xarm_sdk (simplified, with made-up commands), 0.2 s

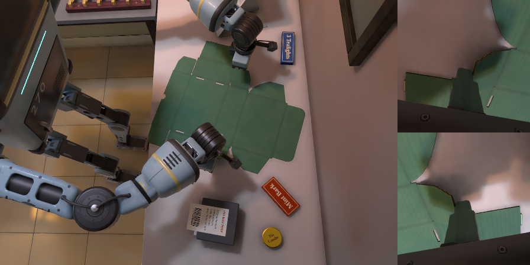R 577 -87 42, 0 -2 -100, -14 -99 2, 0. L 624 257 42, -2 0 -100, -14 -99 1, 0. Base. Camera 660 -291 1005, -14 28 -95, 98 19 -9
right.set_servo_cartesian([576.7, -86.5, 42.0, 179.0, 0.1, -8.2])
right.set_gripper_position(0)
left.set_servo_cartesian([624.3, 257.3, 41.6, 179.7, 0.9, -8.1])
left.set_gripper_position(0)
base.move(0.0, 0.0, 0.0)

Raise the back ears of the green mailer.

right.set_servo_cartesian([579.8, -64.3, 64.0, 179.1, 0.2, -8.1])
right.set_gripper_position(2)
left.set_servo_cartesian([621.0, 235.6, 64.3, 179.5, 1.0, -8.2])
